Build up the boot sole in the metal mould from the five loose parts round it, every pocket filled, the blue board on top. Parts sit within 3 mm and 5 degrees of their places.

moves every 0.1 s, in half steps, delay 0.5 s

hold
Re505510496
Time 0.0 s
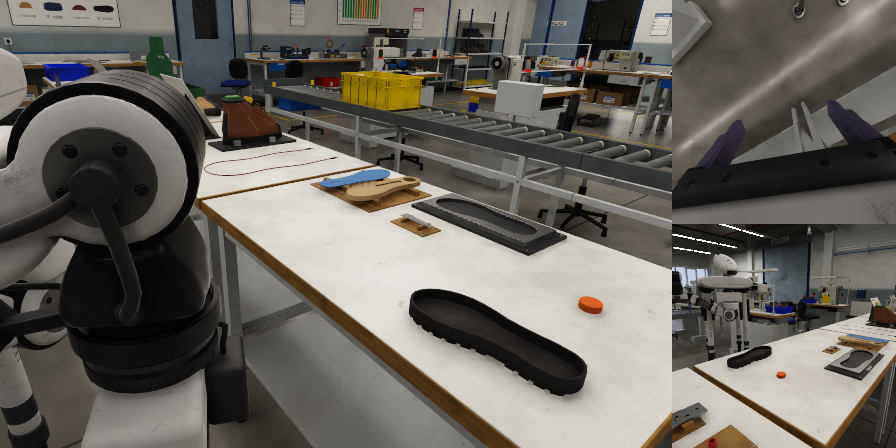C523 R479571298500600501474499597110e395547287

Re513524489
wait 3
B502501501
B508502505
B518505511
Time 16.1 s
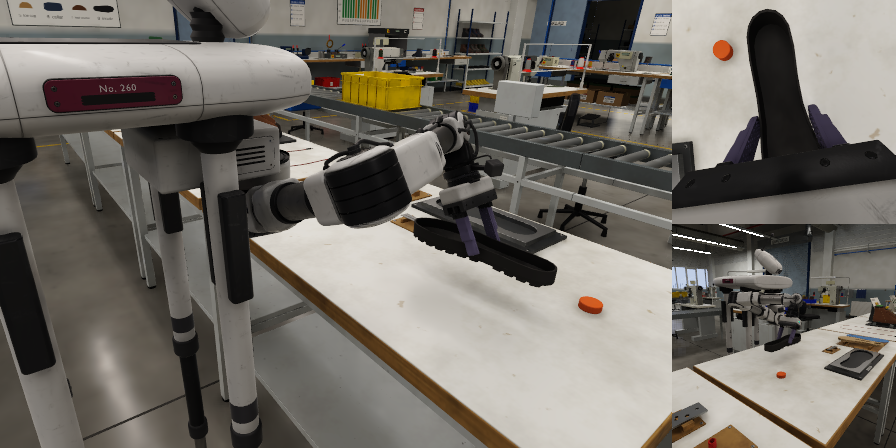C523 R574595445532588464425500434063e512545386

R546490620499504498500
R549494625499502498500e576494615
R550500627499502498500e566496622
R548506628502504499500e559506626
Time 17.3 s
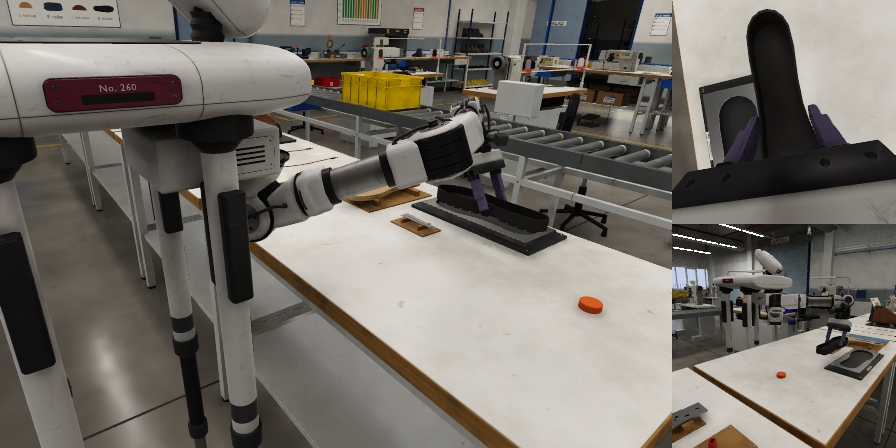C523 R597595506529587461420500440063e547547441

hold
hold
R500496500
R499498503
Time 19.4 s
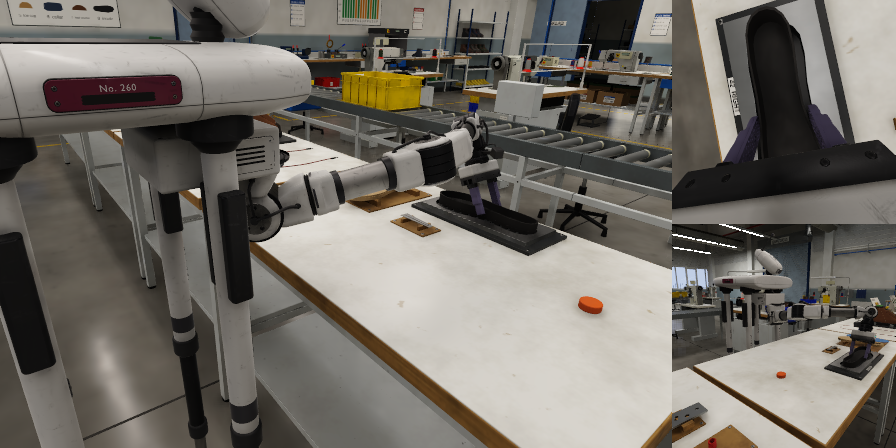C523 R605609533528589463420500440063e550560472

R500500500500500500529
hold
hold
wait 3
R500496500
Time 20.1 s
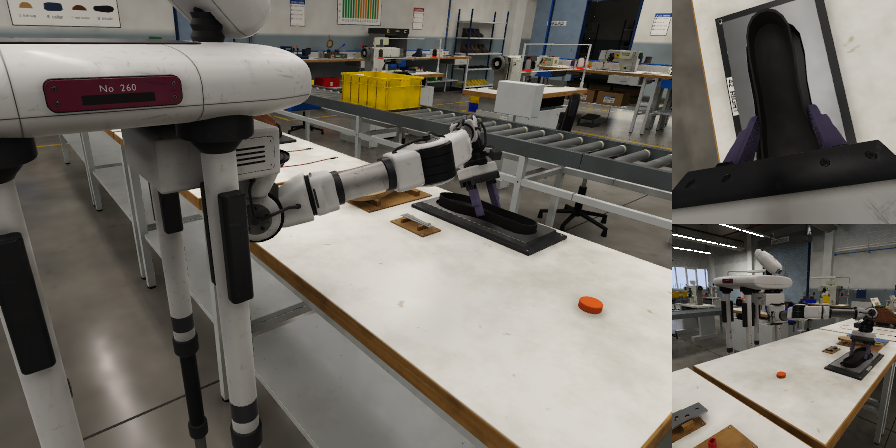C523 R605610533528588462420500440063e550560473

R500490500
R502476496e496482500
R506462491e493474497
R513450483
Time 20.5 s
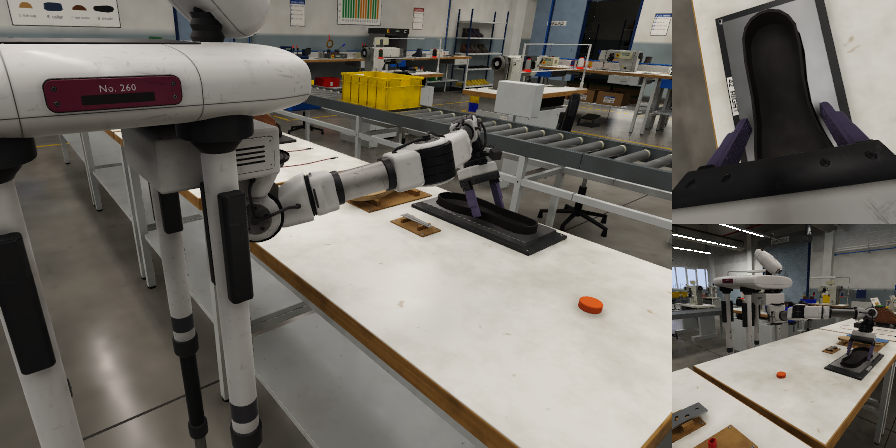C523 R605610533528588462420500440092e550560473

R517446475
R517454475
R514468481
R508484490
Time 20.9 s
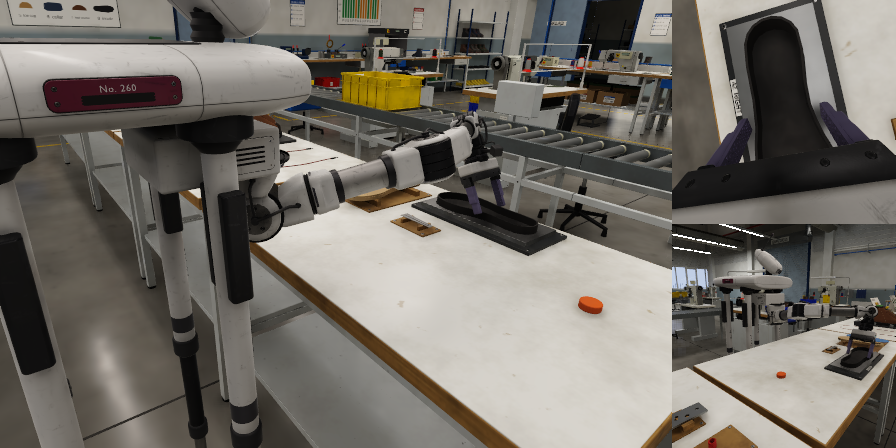C523 R605607532528588462420500440092e549559473

R504494495
hold
hold
hold
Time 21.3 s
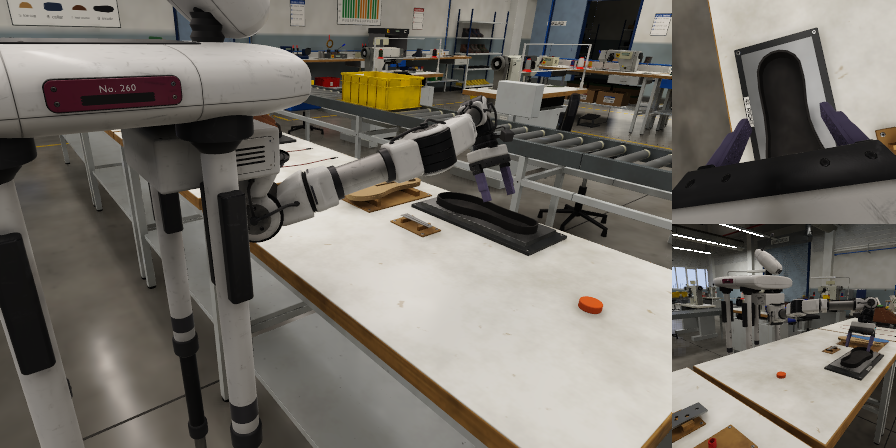C523 R609597528528588462420500440092e548554471

R489498512500494500497
R474494526500484500491
R452490547500468500500e496482493
R430490566500454500481e494478494
R412490585500444500500e493480500
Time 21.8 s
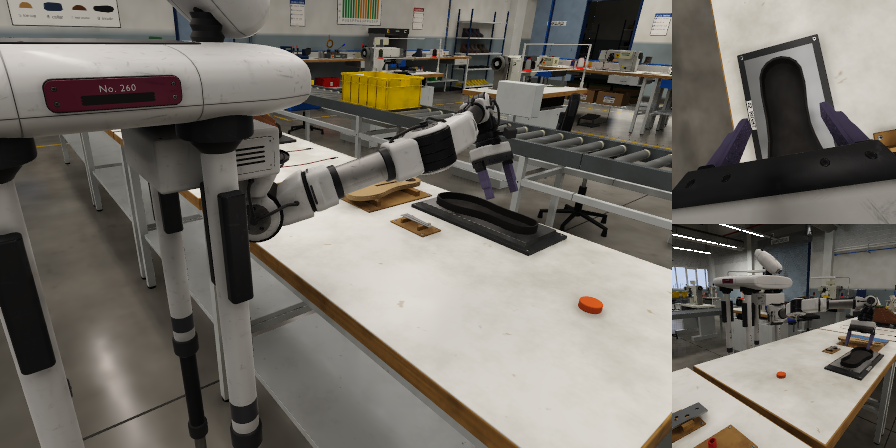C523 R609595527528588462420500440092e548553470

R404492594500438500487e492484510
R398496598500436500500e492486517
R397500599500434500491e493494523
R395506600500434500500e494502532
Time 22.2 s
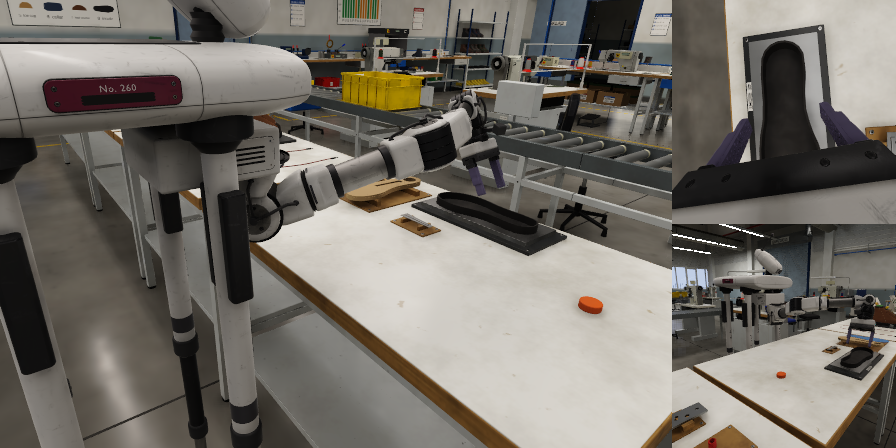C523 R602594534534588468431500427084e548551470

R393512601500434500491e493506538
R395518600500436500500e492510540
R396520597500436500493e492514543
R402522588500440500500e492518543
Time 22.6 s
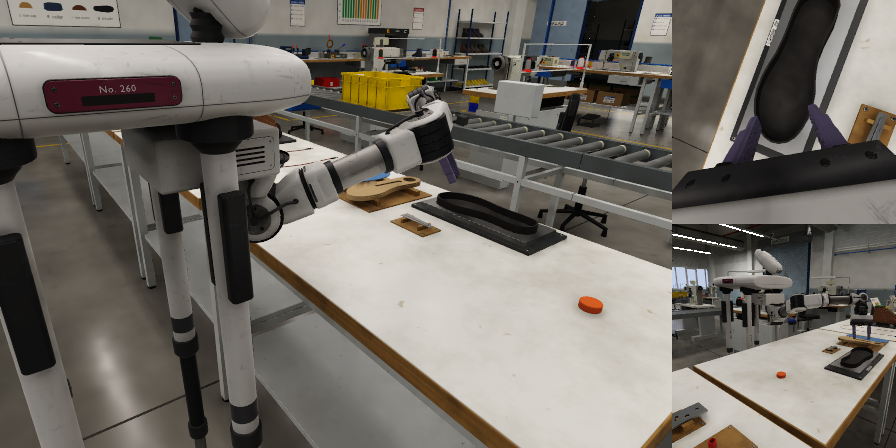C523 R581593553546588486470500405057e546547471

R414522578500448500500e492520540
R438518556501464502500e493514530
R460512535501478502500
R482506516500488500500
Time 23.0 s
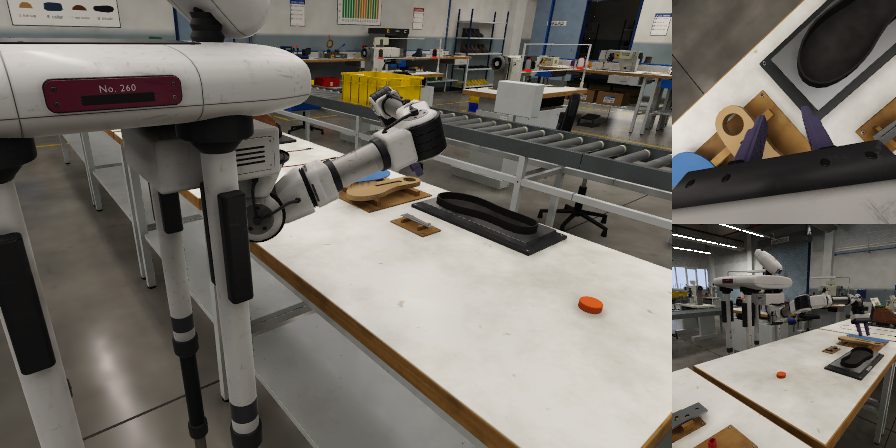C523 R559595574548587509518500402040e544548479

R494502506500496500497
hold
hold
R502500499
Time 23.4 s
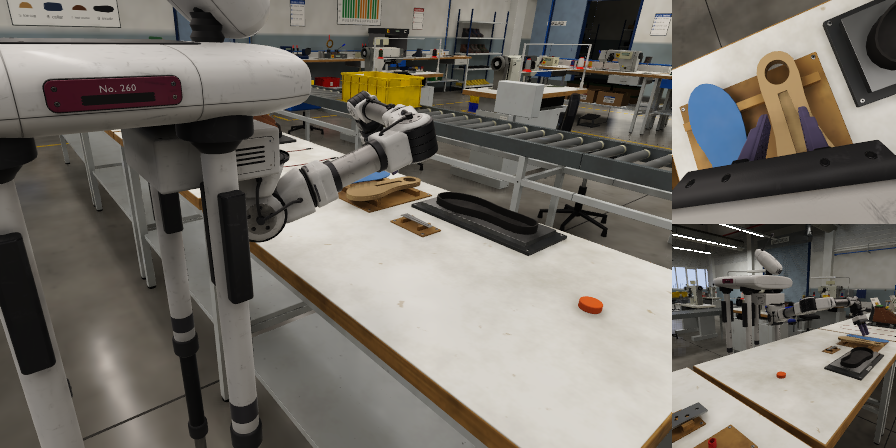C523 R543599589543587524549500413039e543552487

hold
hold
R496510498501498502500
R490522495499496503500
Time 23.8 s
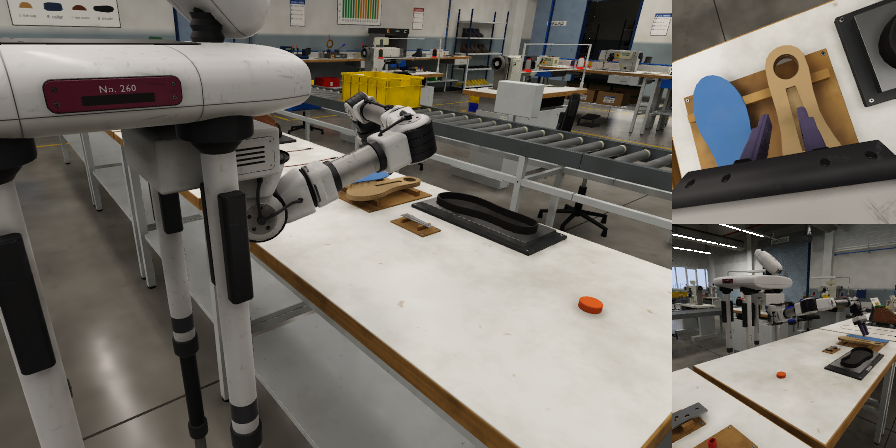C523 R541600590542587525552500414036e542552489

R487534494499496503500
R488536496499496503500
R493528497
R497516499
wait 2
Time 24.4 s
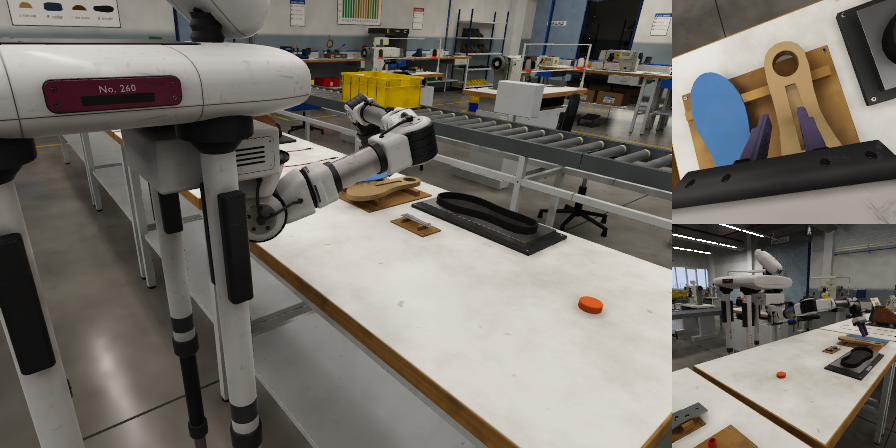C523 R540602589540588526553500415036e543554488

R500500500500500500465
hold
hold
hold
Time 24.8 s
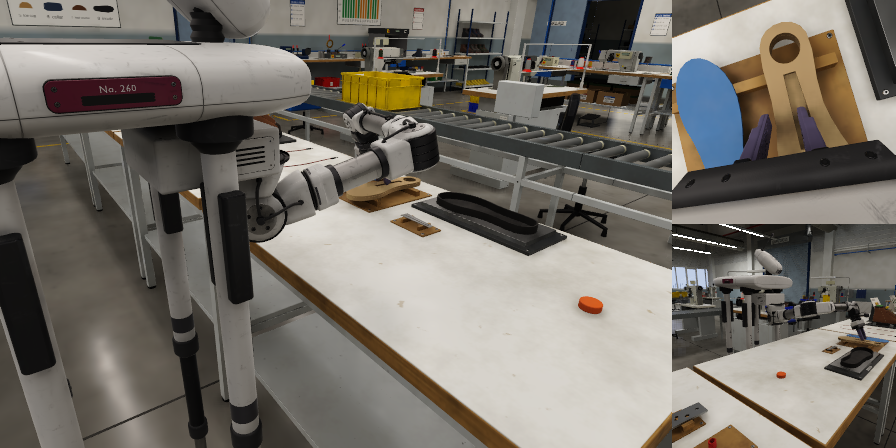C523 R539608589539588526554501416036e544557487

hold
hold
hold
hold
R500492500
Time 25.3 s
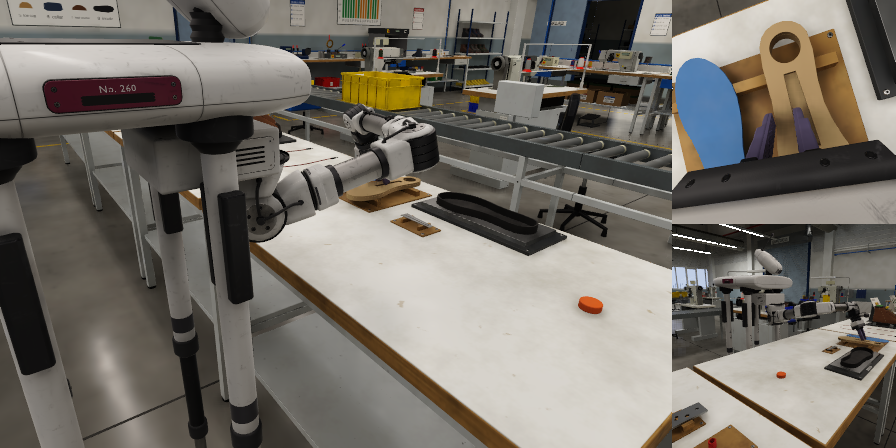C523 R539608589539588526554501416025e544557487

R502480499
R509462492500506500500e496476493
R521450482500514500500e495470489
R545448462500530500500e498468478
R568454443500544500500e501472471
R590466426499558498500e504476465
R602478414499566498500e505482463
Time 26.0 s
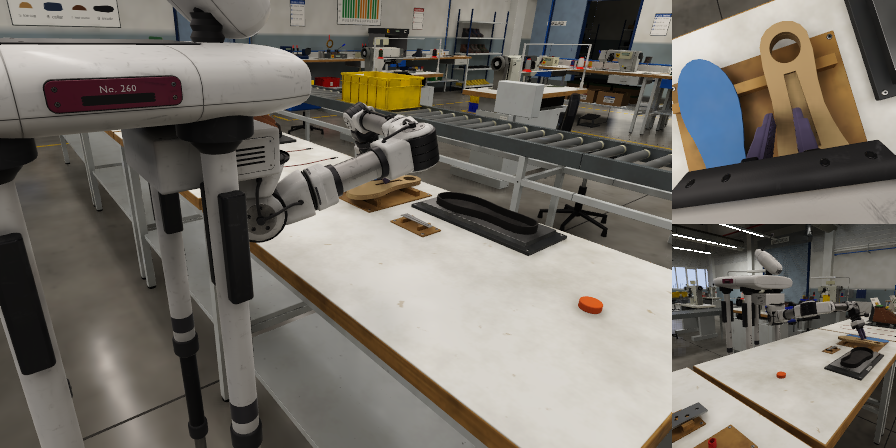C523 R539606589539588526554501416025e544556487

R607488408499570498500e506490465
R608492405499572498500e506494468
R605500405499572498500e506500475
R604504406499572498500e507506481
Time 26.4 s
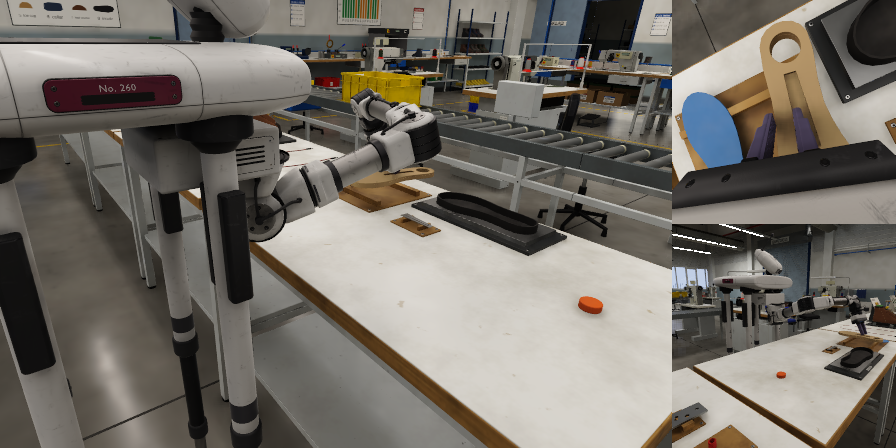C523 R548596581543588518536501407025e544550483

R605510407499572498500e508514490
R600514411500570500500e508518497
R590518417499564498500e507520503
R578516429499554498500e505520508
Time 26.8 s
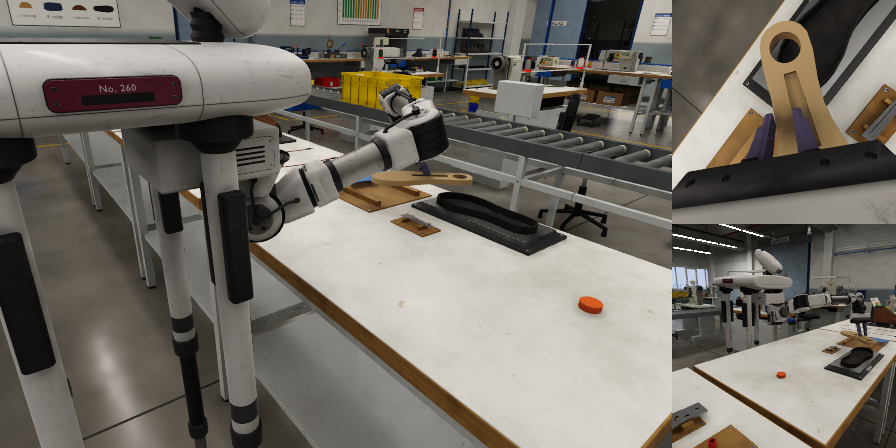C523 R570593563547588494487501401025e545547475

R556512450499540498500
R533508470500524500500
R513504487500510500500
hold
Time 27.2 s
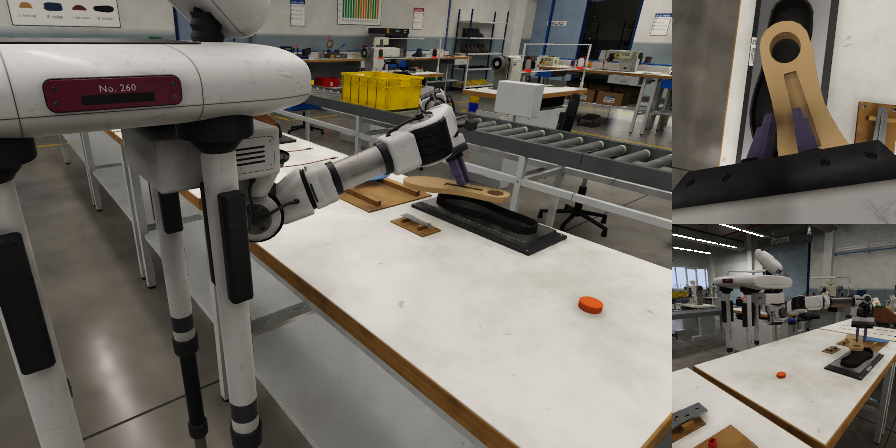C523 R592595543538588471438500421025e547550473

hold
hold
R510502508502500503500
R520506516505500504500
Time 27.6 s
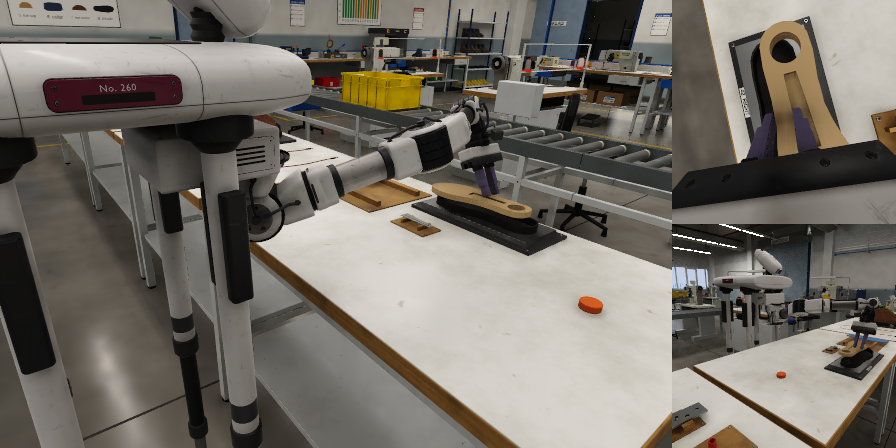C523 R605598532527588460417500444025e548554475

R523508518508500505500
R521508518508500505500
R514514510
R505522504
R503520498
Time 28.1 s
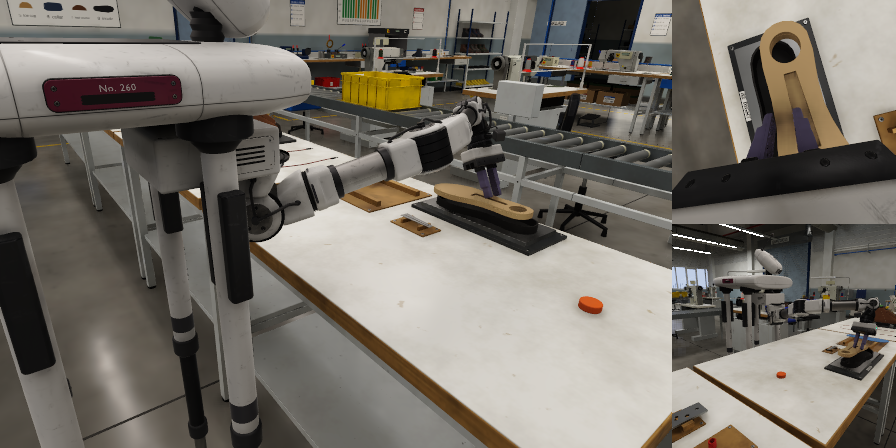C523 R606598532526588461416500445025e548555476

R503514493497500499500
R502510496496500498500
R500510500496500498500
R498508501495500496500
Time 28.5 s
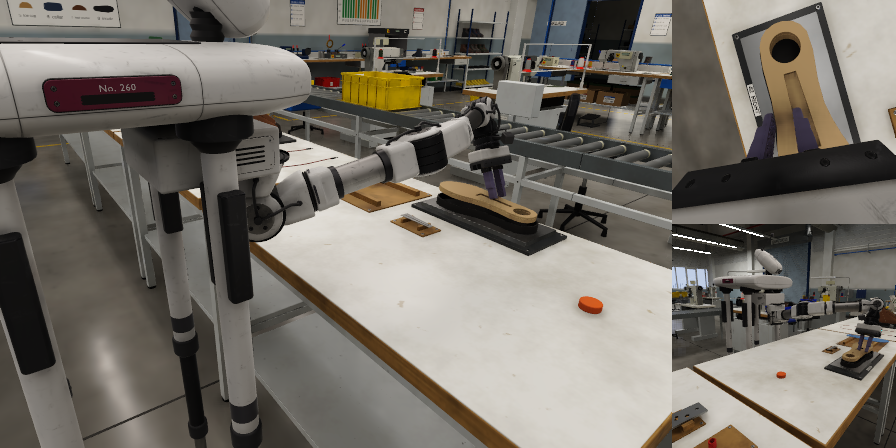C523 R610601535523591465416500445025e547558481

R497508502
hold
R498500501500500500500
hold
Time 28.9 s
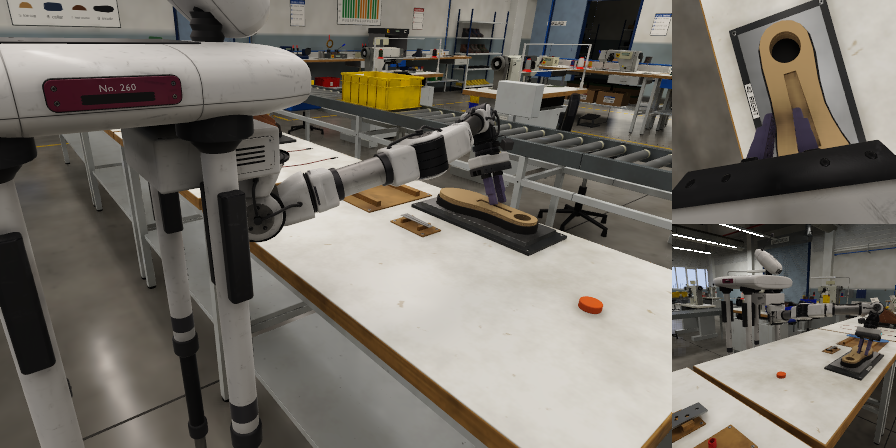C523 R611604535524590463416500445025e547559480

hold
R500500500500500500510
R500500500500500500507
hold
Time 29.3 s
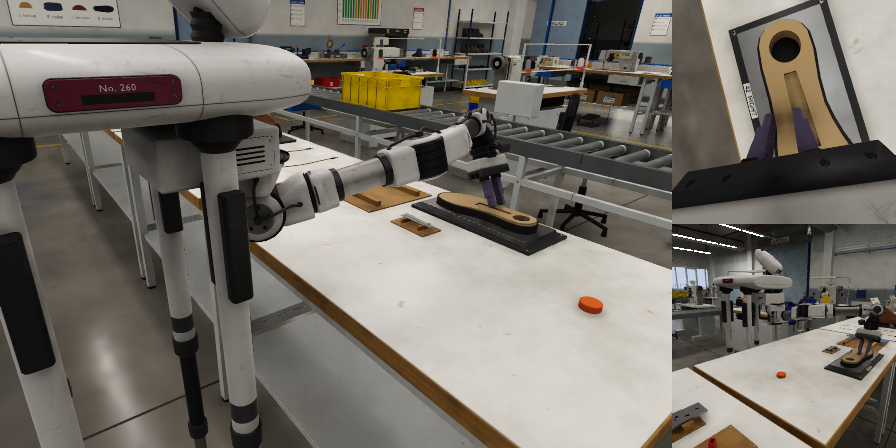C523 R610606535526589461416500445025e548560481

hold
hold
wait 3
R500492500
R497484499
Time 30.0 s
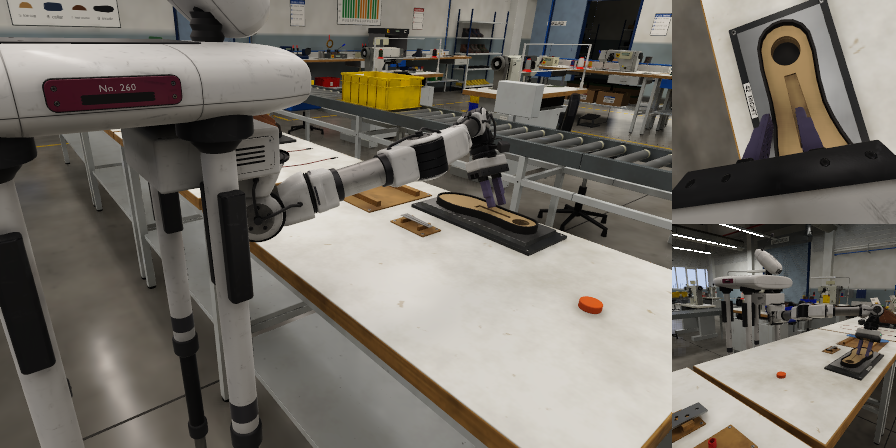C523 R610606535526588461416501445032e548560481

R482472497e498476489
R462466493
R433464488500498500500
R408470485501498502503
R388482481502498503500e504470431
R376498477e501474435
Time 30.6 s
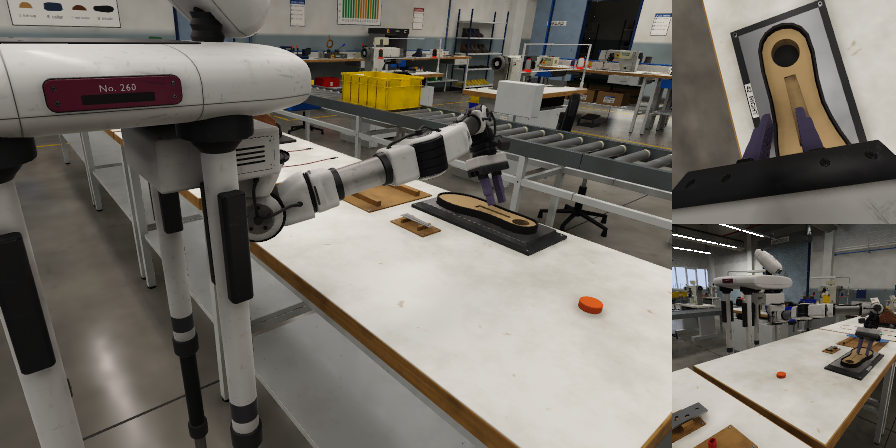C523 R610604535526589461416500445032e547559481

R372512477502500503500e501486442
R373520479502498503500e502496454
R386526480e503502467
R404526483e502502477
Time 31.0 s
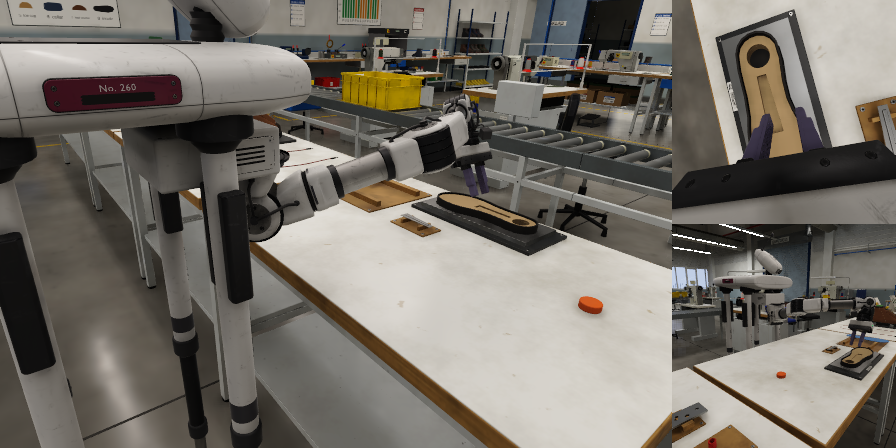C523 R594597532526589462417501444032e548553471

R431522489502500503500e495488489
R455516493e489472493
R479508497
R493502500
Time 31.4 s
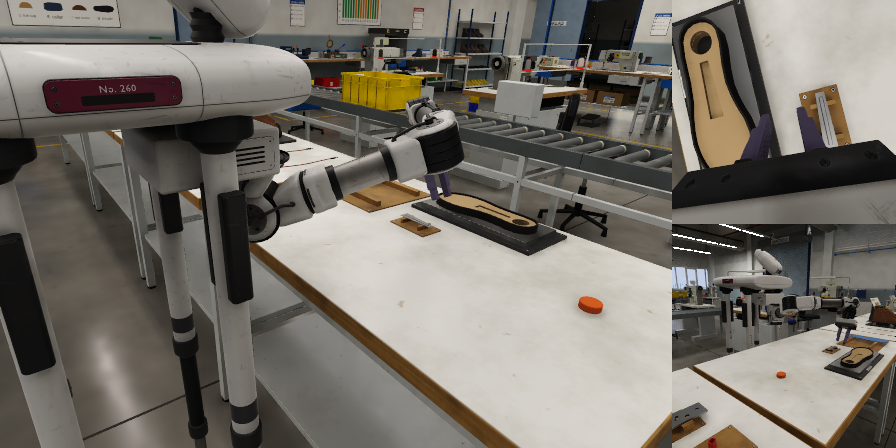C523 R568599527526589464418501443035e548549459

hold
R500500500
R500502500
R502512496
